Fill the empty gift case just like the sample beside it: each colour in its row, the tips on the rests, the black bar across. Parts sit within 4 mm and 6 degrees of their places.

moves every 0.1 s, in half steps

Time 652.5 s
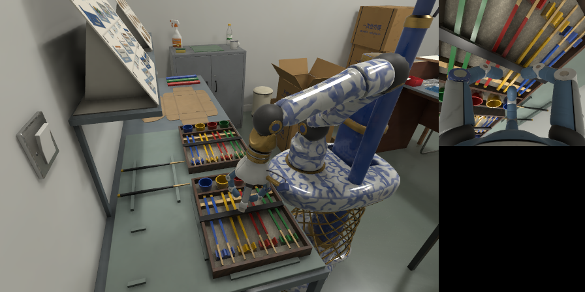C533 R515620370480598494407480471034t500475633i522512633m479513633e602541402

R500504502490574488500
R502504502492574488500e500532466
R500504502492574488500
R500504502494574488500
R500506502494574490500
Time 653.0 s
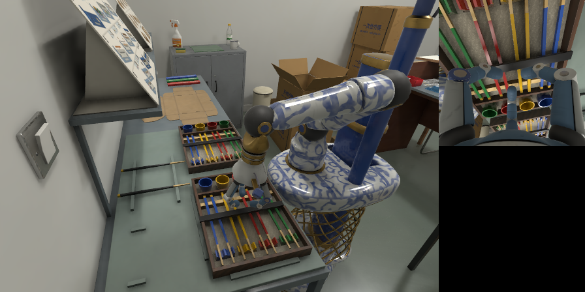C533 R516622371490599497412493548034t500475633i522512633m479513633e600548393

R500508502496574490500e492532470
R500508502498574490500e490534468
R500508500498570490500e488530474
R500508502500560492500
R500510502500548494500
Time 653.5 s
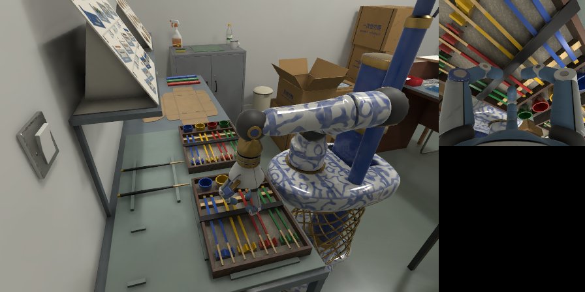C533 R516624371497600499458499591034t500475633i522512633m479513633e598557386

R500508500500534496500
R500508502500524496500
R500508502500514498500
R500506500500508500500
hold
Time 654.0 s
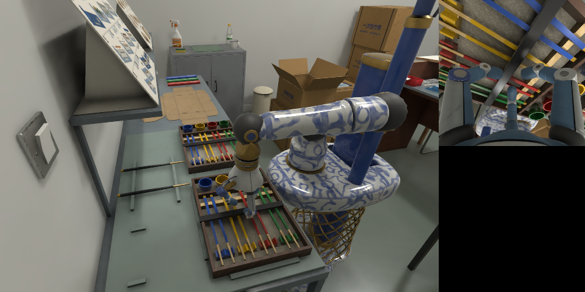C533 R516626371499600500474500597034t500475633i522512633m479513633e596559384

hold
R500500500
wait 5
R500504500
R500510500
R500514500
R500516502
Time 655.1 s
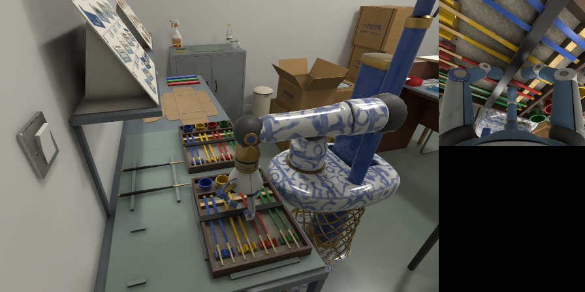C533 R516628371499600500474500597034t500475633i522512633m479513633e596560384

R500514502
R500508500
R500504500
hold
hold
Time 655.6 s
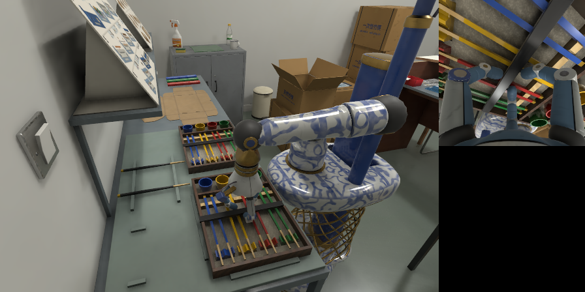C533 R516631371499600500474500597034t500475633i522512633m479513633e596560383

Rt500504500i498499500m502498500
Rt500506500i496498500m504497500
Ri496498500
Rt500499500i496498500m504498500
Rt500499499i499500499m501500499
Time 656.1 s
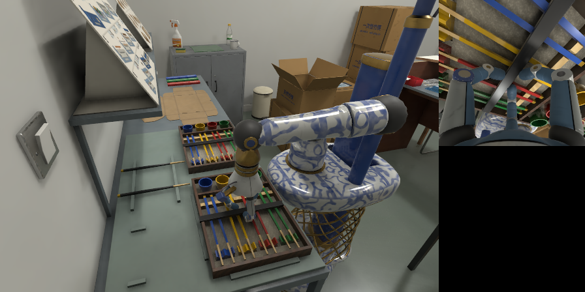C533 R516631371499600500474500597026t500478633i518511633m482510633e596560383

Rt500502498i497498498m503498498
hold
Rm503498499
Rt500503499
Ri498498499m502498499
hold
Rt500503499
R504498502
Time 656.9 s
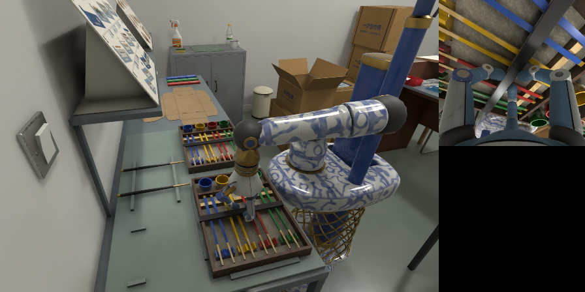C533 R516631371499600500474500597023t500479632i516510631m485510632e596560383

R508498502
hold
R502500500
hold
hold
Rt500502500i500499500
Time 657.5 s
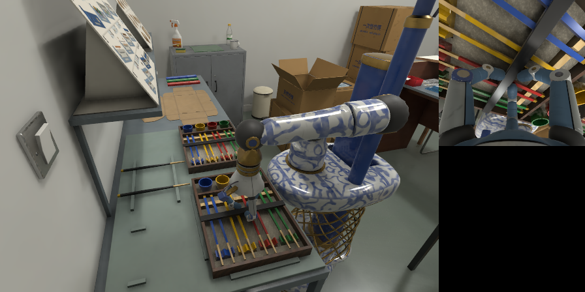C533 R517631371499600500474500597022t500479632i515510631m485510632e598560384

Rt500499500i499500500m501500500
Ri501501500m499501500
Rt500498499i502501500m498501500
Rt500498500i503501500m497501500
Rt500497500i503501500m497501500
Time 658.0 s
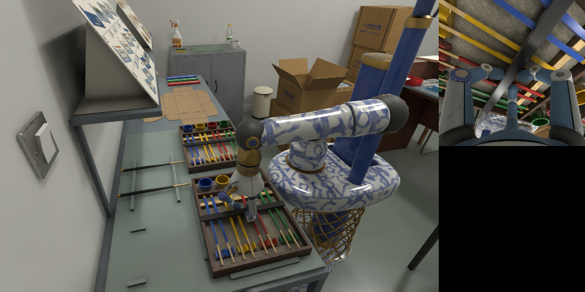C533 R517631371499600500474500597026t500477632i517511631m483511632e597560384

Rt500498500i503501500m496502500
Rt500499500i503501501
Rm497501501
hold
hold
Ri501500500
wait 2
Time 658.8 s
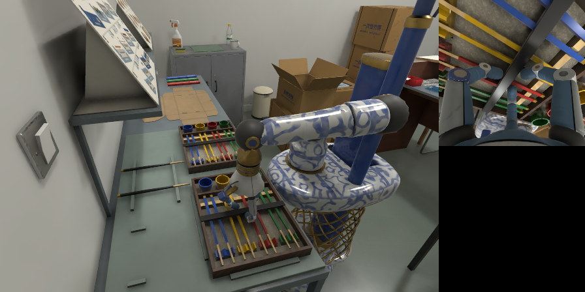C533 R517631371499600500474500597033t500475633i521512632m479513633e597560384

R500496502e502506496
R500490502
R500482500
R500478500
R500486500
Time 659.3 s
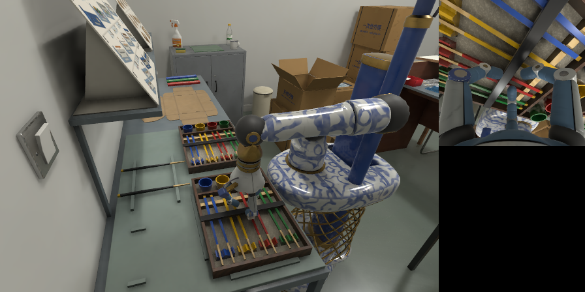C533 R517627372499600500474500597033t500475633i521512632m479513633e598560384

hold
hold
R502482500t500498500i503502500m497501500
R504464498t500492501i507504501m493504501
R512444496t500489505i511507507m489506507
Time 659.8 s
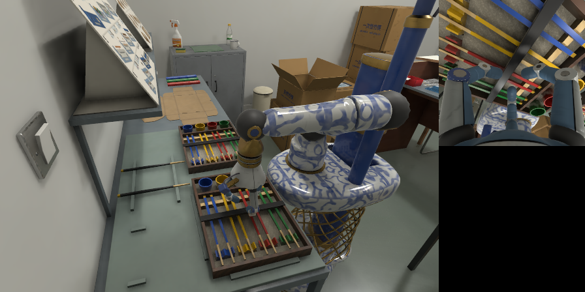C533 R518623371499600500474500597039t500473633i524513633m477514633e598558385

R522428490t500490507
R536416486t500494505e524478522
R546410482e528480524
R546418484t500498501e524480522
R540434486t500499501e518484518
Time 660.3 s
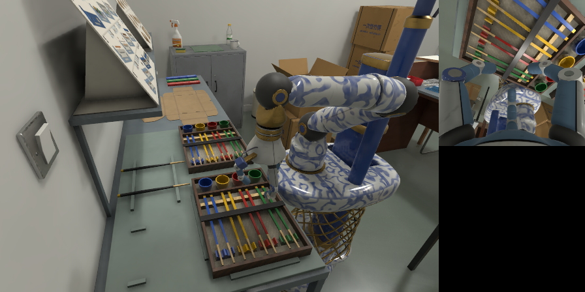C533 R528601368499600499474500597059t500462639i532519639m468519640e605552391

R532454488t500500499
R524472492t500501499
R512490496
R506502496t500500501
hold
